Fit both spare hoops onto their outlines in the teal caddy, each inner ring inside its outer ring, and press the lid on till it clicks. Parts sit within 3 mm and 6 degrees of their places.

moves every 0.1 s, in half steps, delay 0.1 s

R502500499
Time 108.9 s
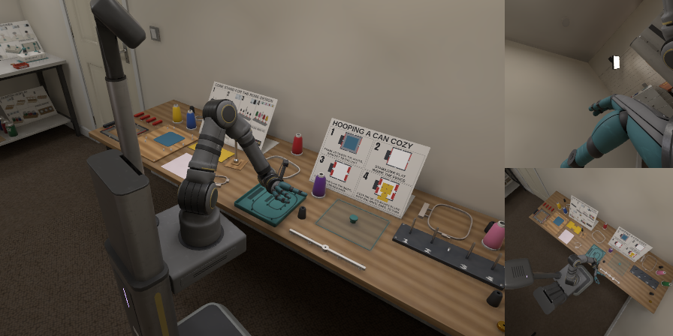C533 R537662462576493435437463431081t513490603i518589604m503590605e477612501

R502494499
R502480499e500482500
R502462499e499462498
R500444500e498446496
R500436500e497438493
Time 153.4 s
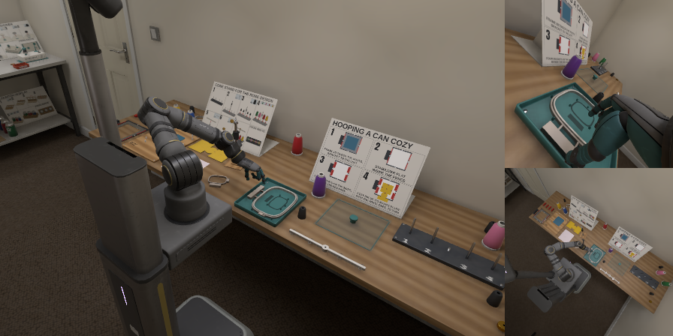C533 R505708550518598510586489450041t512503605i513577606m505537562e418622525

R369494546522478505500m500500501
R365504546504472509500
R365512546490468511500
R373522539475464514500
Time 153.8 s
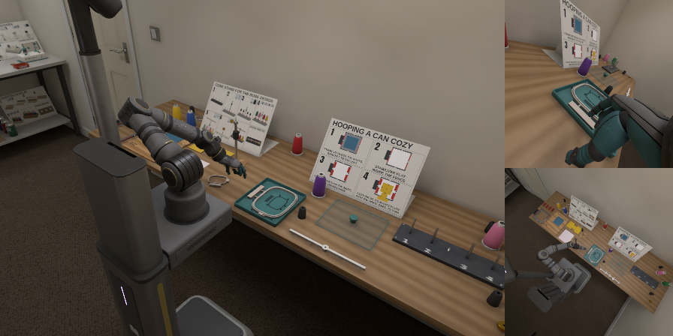C533 R484708558514596523592497460043t512501604i513577605m505537563e407618513

R386530535467464513500
R413536527465468514500
R439538520468474513500
R466532512478482510500
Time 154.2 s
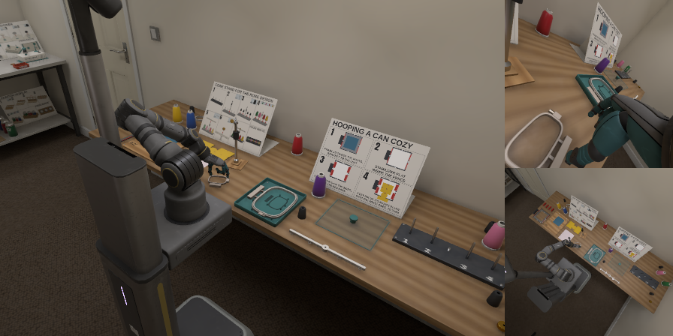C533 R466712563504600508598498478043t512501604i513577605m505537563e404618510

R483524506487490506500
R495514503493496503500
hold
hold
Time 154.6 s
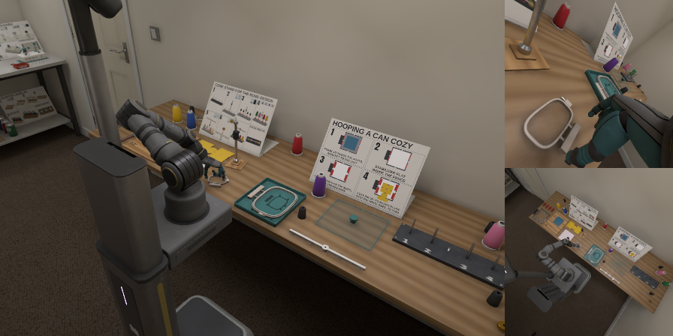C533 R463716564500600500599500484043t512501604i513577605m505537563e405620512

hold
R502500499
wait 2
R502510499
R501520497500498500500
R501532497
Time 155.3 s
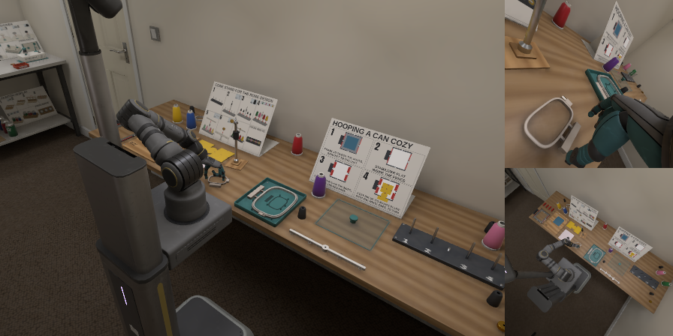C533 R463717563500600500599500484043t512501604i513577605m505537563e405620513

R499538498
R502538499503500501500
R502532499
R502524499
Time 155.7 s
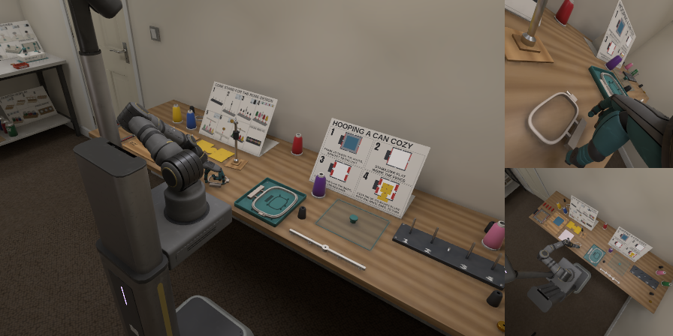C533 R462722563500600500599500485043t512501604i513577605m505537563e405624515

R502514499
hold
hold
hold
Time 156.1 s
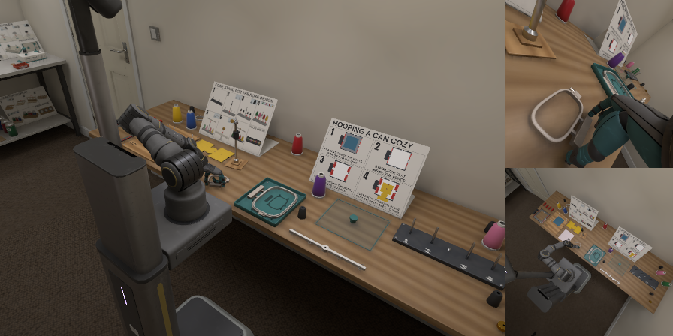C533 R462725563500600501599500485043t512501604i513577605m505537563e405625516

Rt500503500i500498500
Rt500505500i500496500
Ri500495500
Rt500504500i500495500
Rt500504500i500495500
Ri500495500
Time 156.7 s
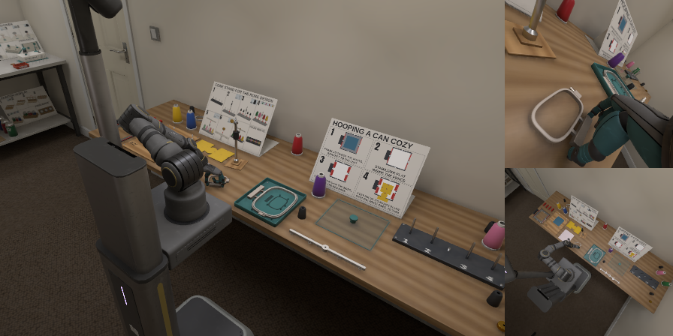C533 R462726563500600501599500485036t512506604i513572605m505537563e405626516

Rt500503500i500495500
Rt500503500
Rt501514499i501486498m500500498
Rt502525496i502476495m500500497
R503496501t502528495i503474494
R502480499t502530493i503472493m500500497
R504462500500504500500m500500497
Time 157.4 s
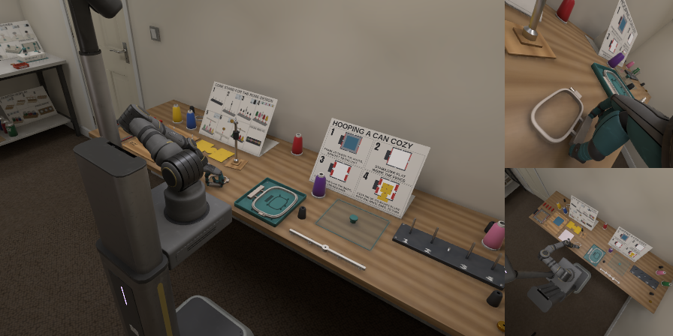C533 R462725563500600501599500485030t512509604i512568605m505537560e405625516

R514446496500520500500t502529494
R528440494500540500500m500500497
R546442490498560501500
R559448486498576501500
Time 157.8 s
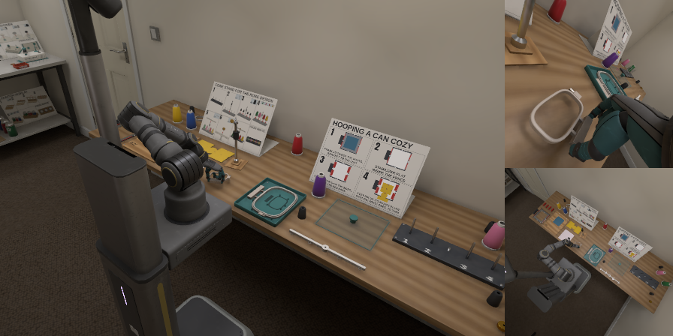C533 R464719563500600501597500476030t512509605i512568605m505537557e406622515

R571456482500584500500m500500498
R578464479500590500500
R586470475500592500500
R589476474498592501500m500501498
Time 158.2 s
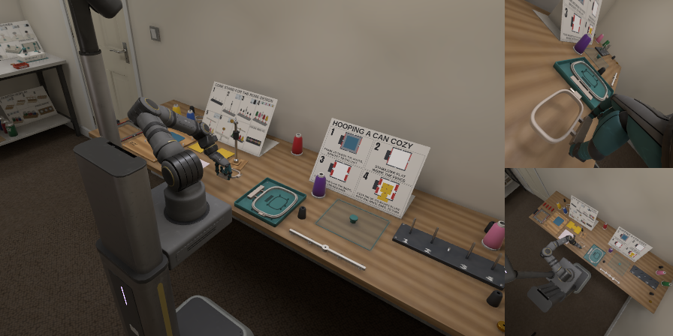C533 R474711560500600501578500438030t512509605i512568605m505537555e413621521

R593480472500592500500
R596486469500592500500e594528551
R598490465500592500500e603530545
R599494462500592500500e611532539
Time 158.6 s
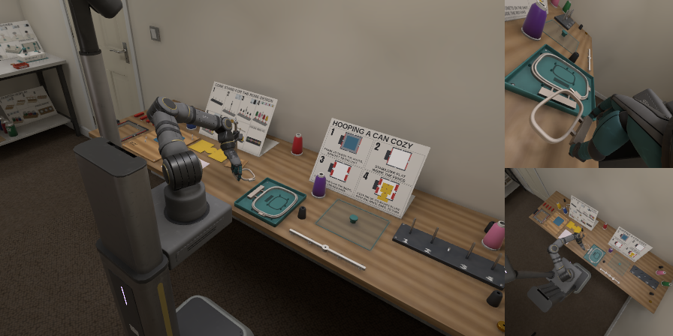C533 R488708556501600500537500407031t512509605i512568605m505538553e427624530

R600498460501590502500
R603504456501590502500
R603512456501588502500
R602522454500586500500
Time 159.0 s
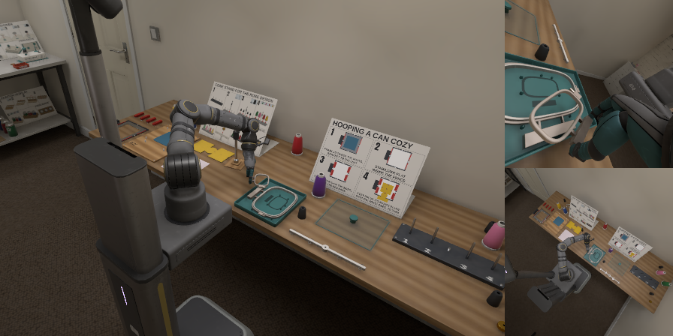C533 R504707550500600500488500401031t512509605i512568605m505538553e445629535

R589532459500574500500
R572538464500560500500
R548536475500538500500
R528530485502522499500
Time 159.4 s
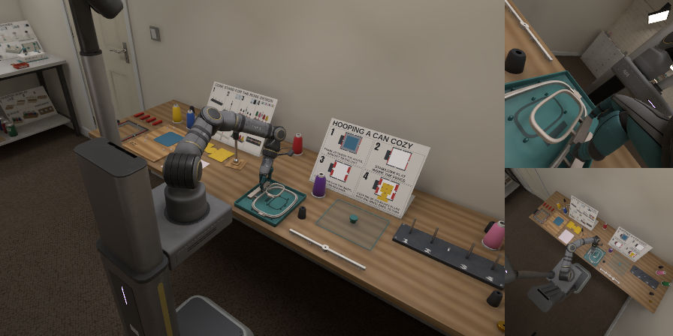C533 R518712544500600499447499415031t512509605i512568605m505538553e465636535

R512520492
hold
Rt501529493
hold
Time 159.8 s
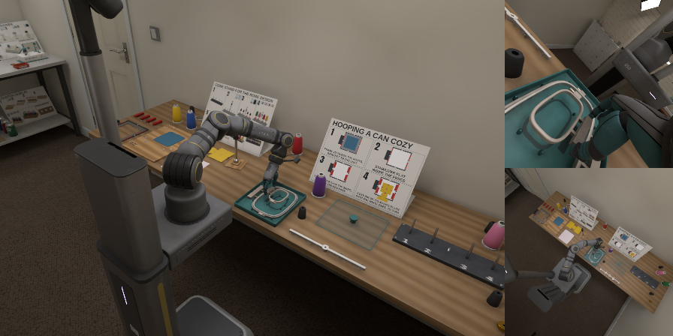C533 R522716542500600500439500421031t512509605i512568605m505538553e470639534

hold
Rm499496501
hold
hold
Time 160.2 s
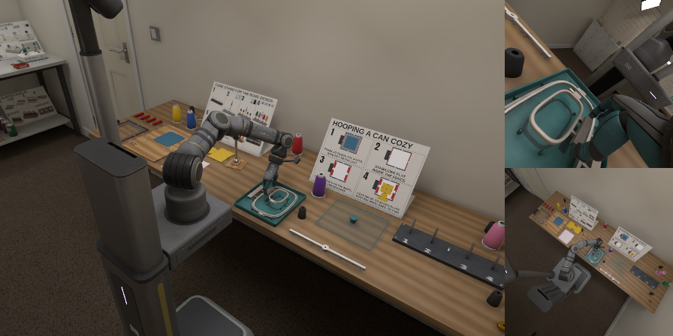C533 R522716542500600500439500421030t511510604i512568605m505537553e470639534

Rm500499500
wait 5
R499508503496500497500
R499518503495500494500
R499526503494500492500
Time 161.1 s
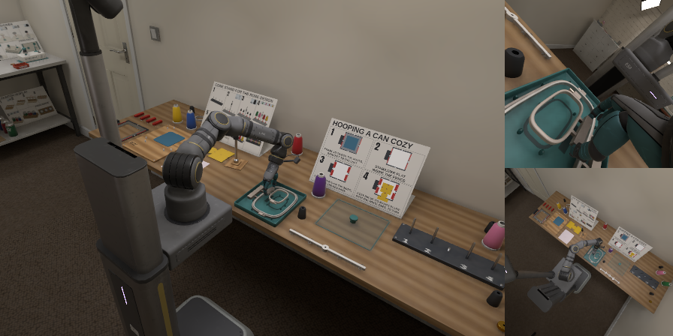C533 R522716542501600499439500421028t511510604i512568605m504534554e470639534

R498526501
R500518500
R500514500
R502516499
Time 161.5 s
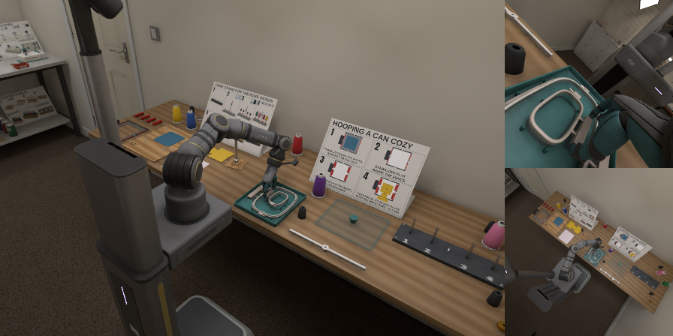C533 R522720542504600497439500421028t511510604i512568605m504534554e470641534

R500520500
R500522500
R500518500
R501512497
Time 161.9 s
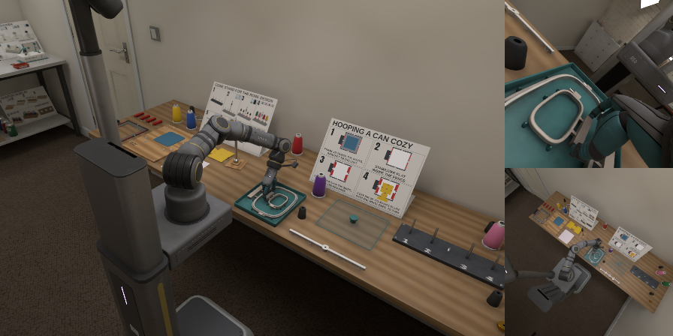C533 R522723542504600497439500421028t511510604i512568605m504534554e470643534

hold
hold
hold
Rt501522496i502478496
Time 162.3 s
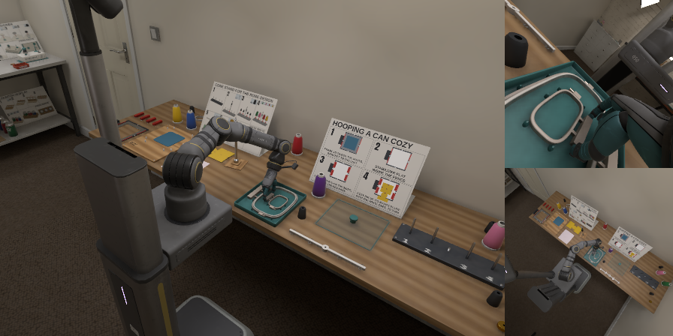C533 R522725542504600497439500421028t511510604i512568605m504534554e471644534

Rt501508499i501493499
Rt500499500i500501500
Rt500499500
Rt500498500i500501500
Rt500498500i500502500
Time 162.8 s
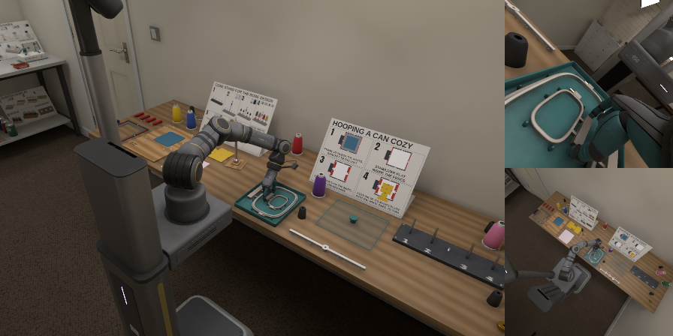C533 R522725542504600497439500421032t511507604i512570605m504534554e471644534

Rt500494500i500505500m500500501
Rt501494500i501507500m501501504
Rt501497500i501504500m501501505
Rm501501505
R500498500m500501504
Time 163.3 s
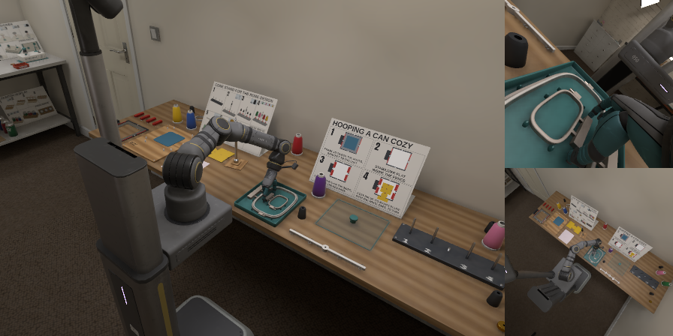C533 R522724542504600497439500421041t512502604i512576605m505534557e471644534

R500488500m500502504
R500474500
R502460499t500501500
R502454499e493480503
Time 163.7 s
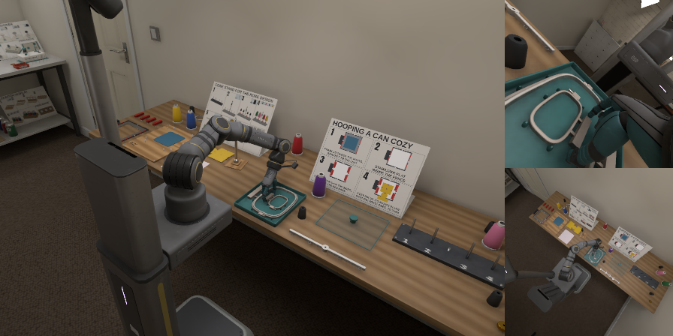C533 R522723542504600497439500421041t512502604i512576605m505536562e470643534

R502460499e490484502
R500472500
hold
hold
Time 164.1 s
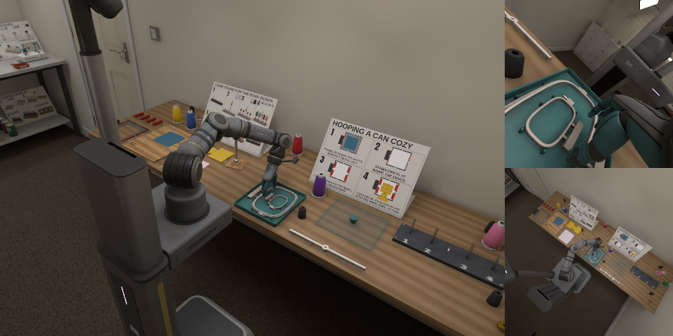C533 R522717542504600497439500421041t512503604i512576605m505537562e469640535

hold
R502498499
hold
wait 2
R498482501504498498500t500498500i500501500
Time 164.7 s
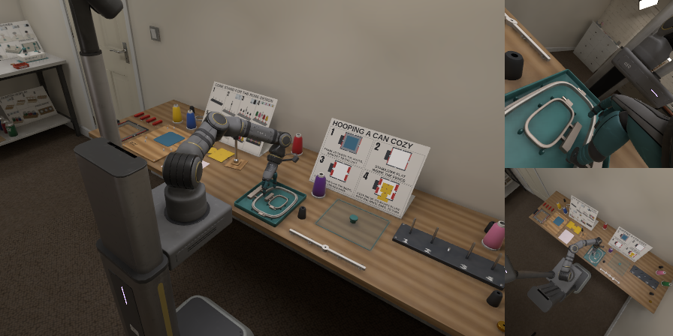C533 R522716542504600497439500421041t512503604i512576605m505537562e468640535

R493464503508492494500
R483444510516482488500
R471434518524470485500i500501500
R454428530527454478500
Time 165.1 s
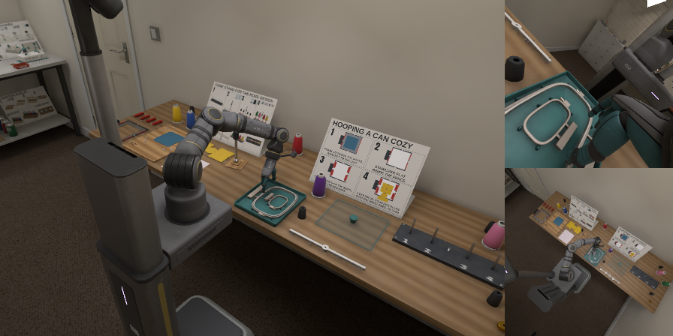C533 R520710544508600503444507418043t512501604i512577605m505537562e464635535

R441428539530442475500
R428432549527432472500e353420465
R418436556523428469500
R412442561515424471500
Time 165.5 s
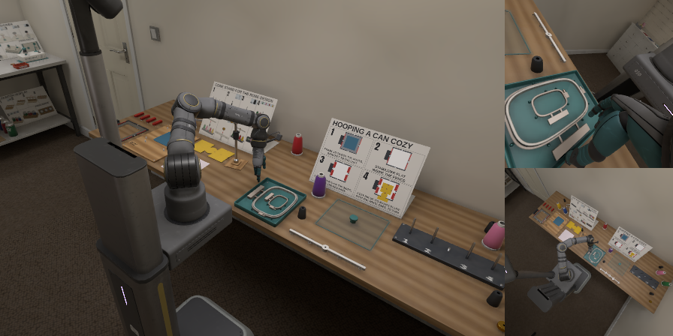C533 R511699551518596523474527407043t512501604i512577605m505537562e445621533

R407446565510422473500
R404450569503422474500
R403454572500422476500
R401458572497420479500
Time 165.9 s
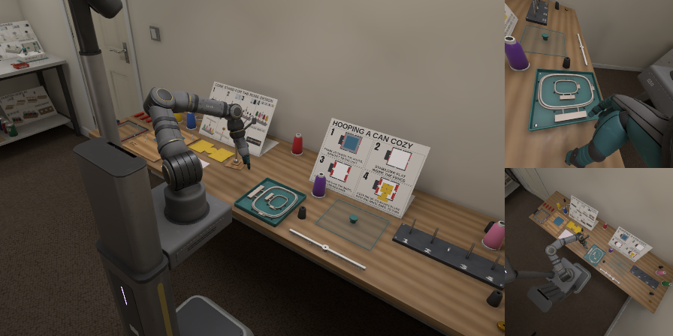C533 R497690562519591537519533408043t512501604i512577605m505537562e425613523

R400460573495420480500
R397462572493420481500
R395464573493420481500
R394468571496422482500e450502450
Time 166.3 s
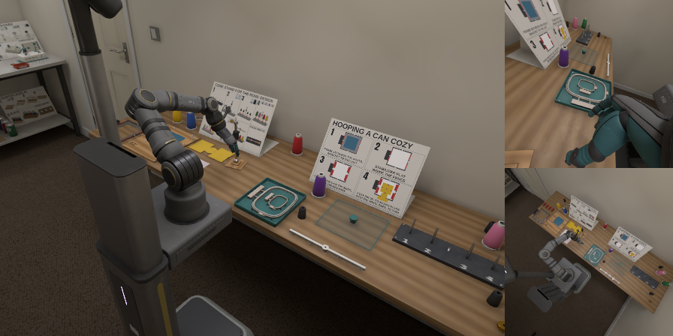C533 R480684574512591541561526425043t512501604i512577605m505537562e413611514

R395470569500426480500e456504452
R406476559502434481500
R424480549505446482500
R447488533505462487500
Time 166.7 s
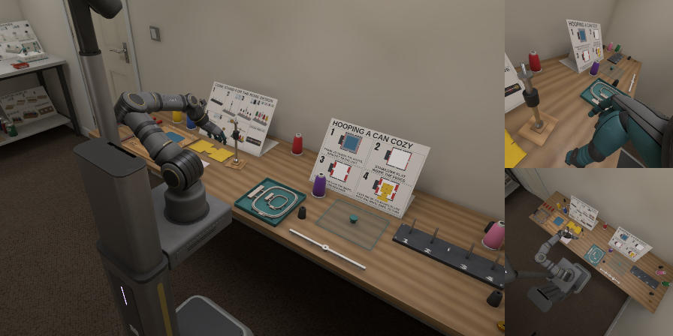C533 R463680584505590543587517455043t512501604i512577605m505537562e406611506

R466492522505476491500
hold
hold
hold
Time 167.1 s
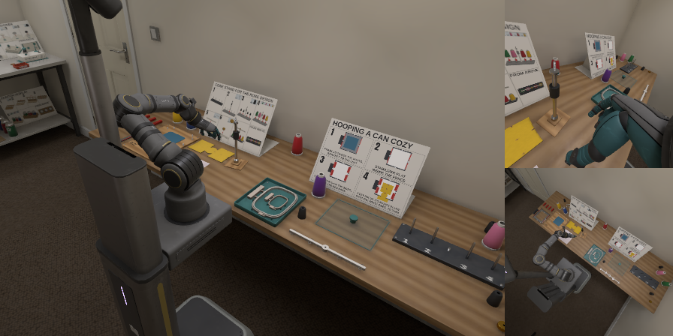C533 R457678588503589546594513468043t512501604i512577605m505537562e403612503

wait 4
R504498500
hold
hold
B501502500
B504507500
B509515500
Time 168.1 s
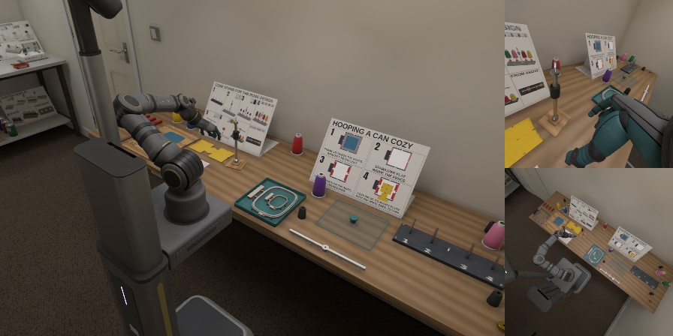C533 R458678588503589546594513468043t512501604i512577605m505537562e403612503

B514524500
R502502504 B519532500
B524539500
B527545500
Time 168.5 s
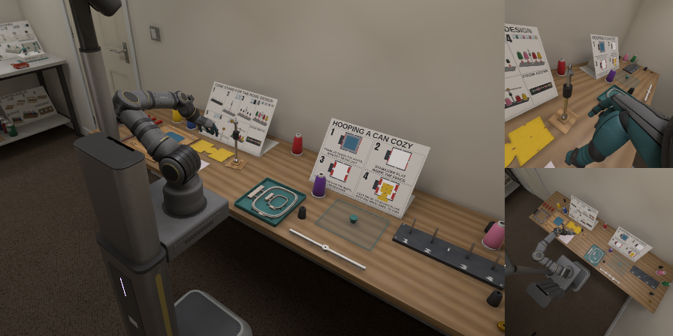C533 R454678598503589546594513468043t512501604i512577605m505537562e399612513

B530550500
B533554500
B535558500
B536560500
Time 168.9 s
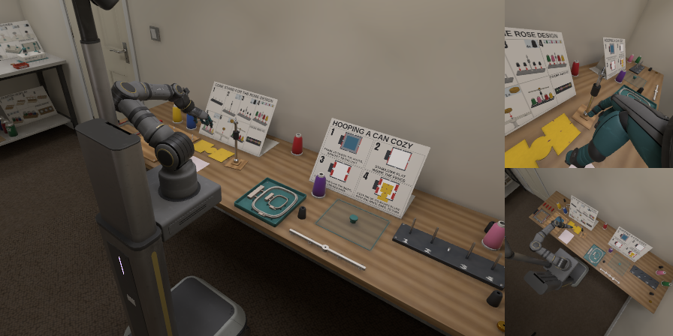C533 R445678621503589546594513468043t512501604i512577605m505537562e390612536

B537561500
B537561500
B536560500
B534557500
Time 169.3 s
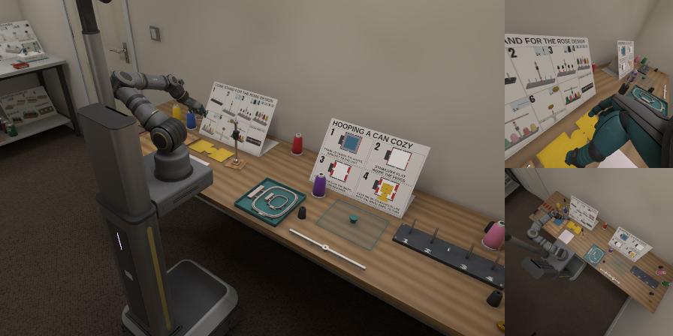C533 R434678649503589546594513468043t512501604i512577605m505537562e380612564

B532554500
B530549500
B527543500
B522537500
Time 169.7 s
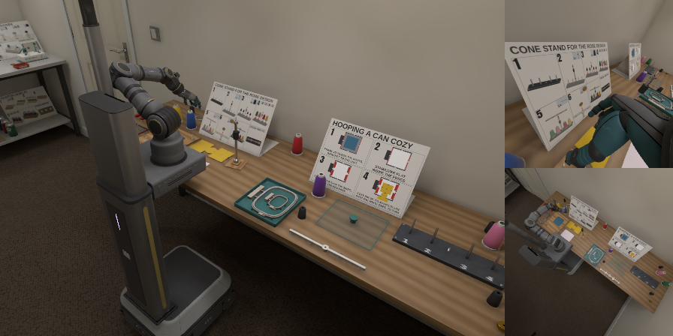C533 R425678674503589546594513468043t512501604i512577605m505537562e370612589

B518530500
B513522500
B509514500
hold
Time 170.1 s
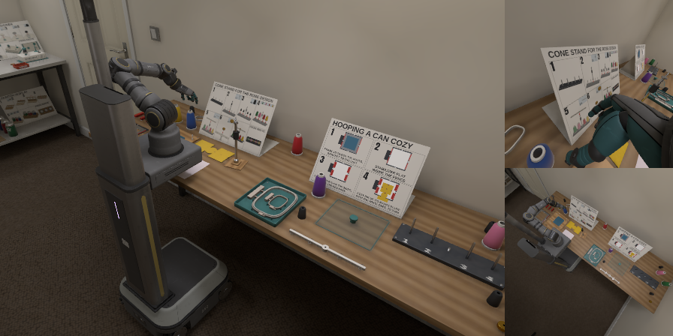C533 R419678688503589546594513468043t512501604i512577605m505537562e365612603

hold
hold
hold
hold
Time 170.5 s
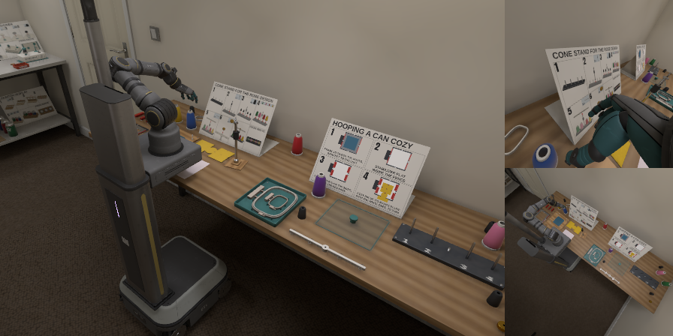C533 R419678690503589546594513468043t512501604i512577605m505537562e364612605

hold
hold
R503502512498492496500
R505506524497484493500
R506512541494472487500
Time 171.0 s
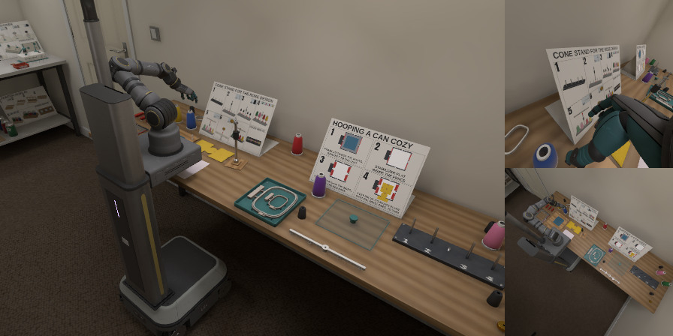C533 R419678690503589546594513468043t512501604i512577605m505537562e364612605

R505516553493462481500
R503522567493450477500
R498526580495442471500
R495530593497434470500
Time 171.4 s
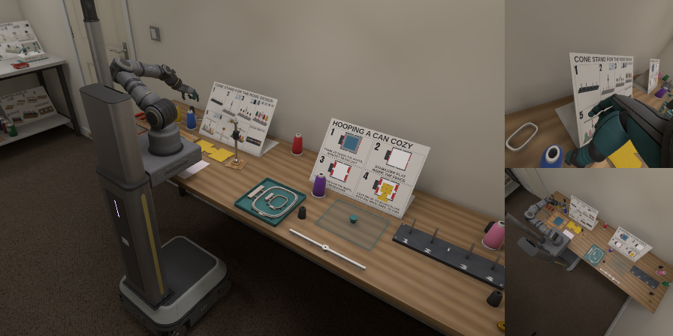C533 R419681698503590543599503486043t512501604i512577605m505537562e365615609

R494534596498428468500
R497536594496426467500
R501540588496424467500
R507542581491422467500
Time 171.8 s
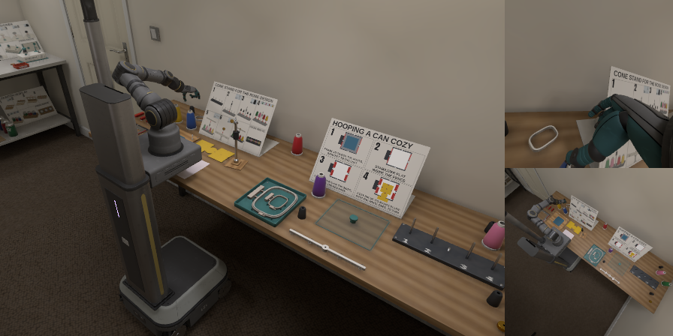C533 R418686712503591542596486523043t512501604i512577605m505537562e367620615

R511546572487422468500
R517548565482422471500
R521552559477422473500
R524556551470422479500
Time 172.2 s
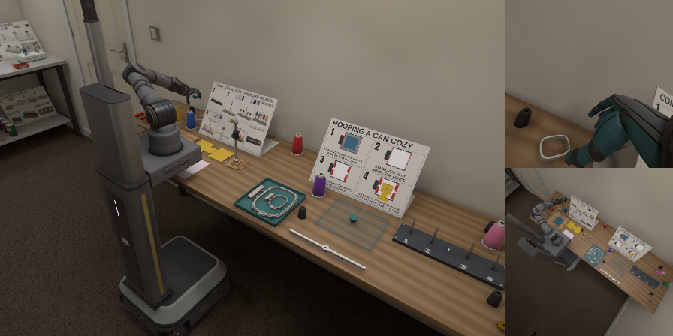C533 R420694724503593536575474561043t512501604i512577605m505537562e376622624

R523558544466424483500
R520560539462428489500
R520556537464432493500
R519554531468446497500
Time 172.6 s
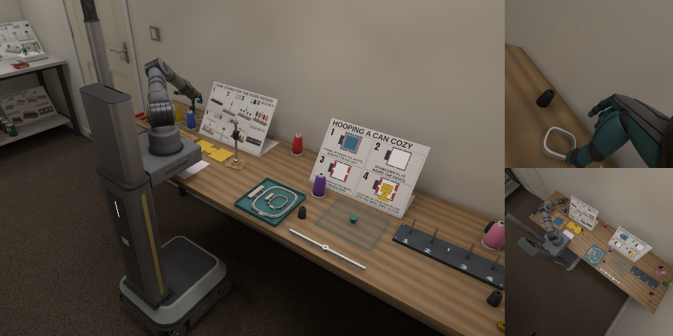C533 R422705731502598518540483590043t512501604i512577605m505537562e400621633

R520548524474460501500
R518540514484476503500
R511530506491486504500
R507518501
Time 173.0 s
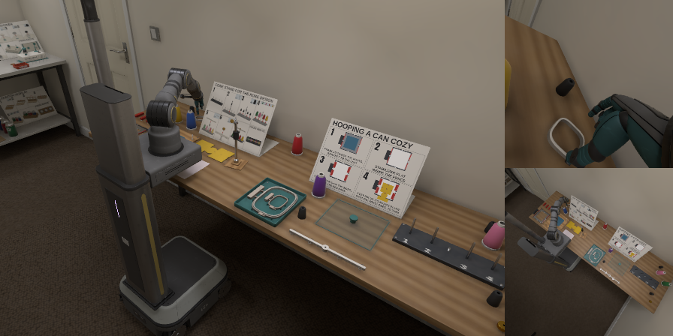C533 R425714735501600502516498599043t512501604i512577605m505537562e419632637

R502508499498498501500
hold
hold
hold
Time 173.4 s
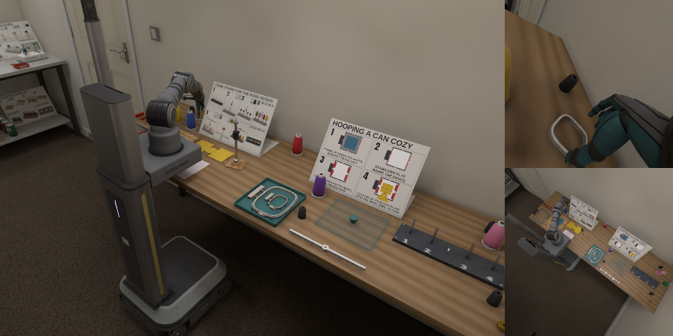C533 R425716735500600500513500599043t512501604i512577605m505537562e421636638

hold
hold
hold
R499498498
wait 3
R502508499
R500518500501500502500
R500532500
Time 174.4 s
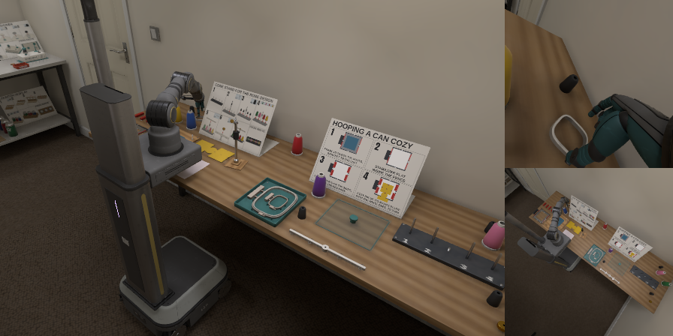C533 R425716735500600500514500599043t512501604i512577605m505537562e421636638

R500538500
R501536497
R501530497
R502520499
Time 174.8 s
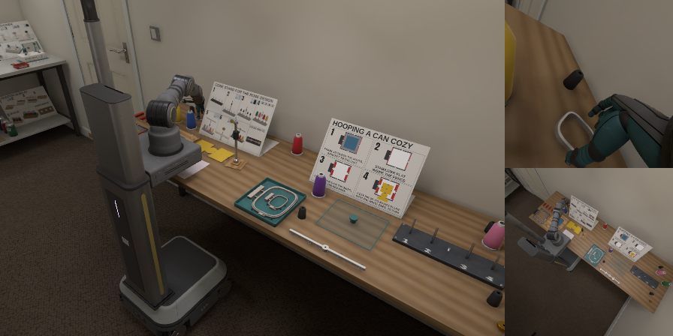C533 R425722735500600500514500599043t512501604i512577605m505537562e421640638

R502514499
hold
hold
hold
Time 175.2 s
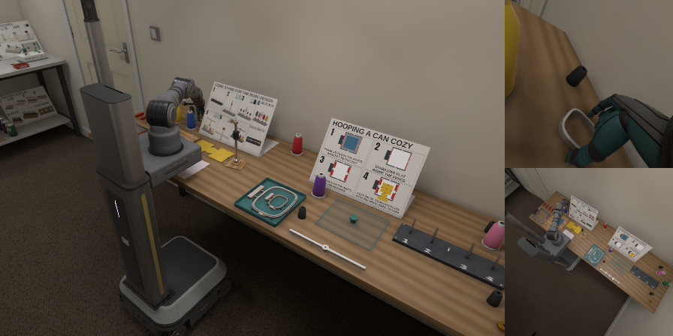C533 R425725735500600500514500599043t512501604i512577605m505537562e421643638

hold
Rt500505500i500494500
hold
Rt500505500i500494500
Rt500504500i500494500
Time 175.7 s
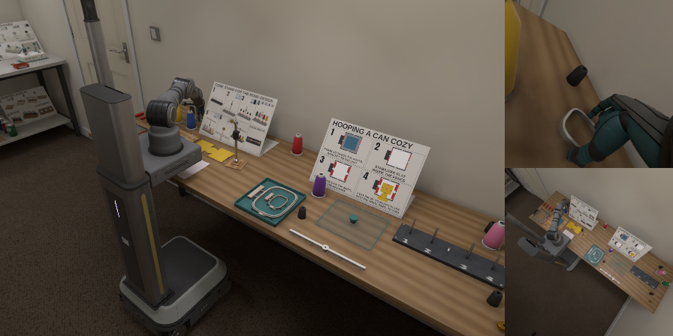C533 R425725735500600500514500599037t512505604i512572605m505537562e421643638

Rt500504500i500494500
Rt500504500i500494500
Rt501502500i501497500
Rt501508500i501492500m500500498
Rt501514500i501487499m500500497
Rt500514499
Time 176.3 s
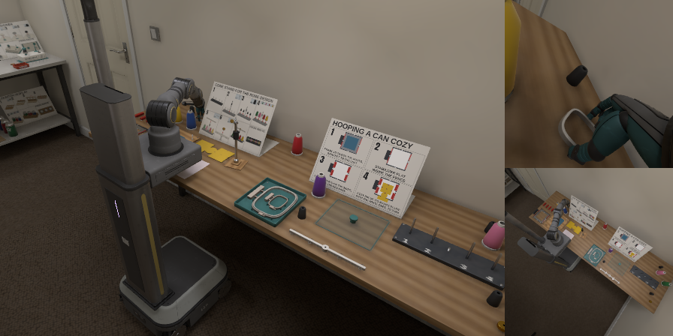C533 R425725735500600500514500599033t513507604i513568605m505537561e421643638

R502488499t500515499i501486498m500500497
R502470499i501485498m500500497
R494446496500498500500
R482422491500492500500m500500497
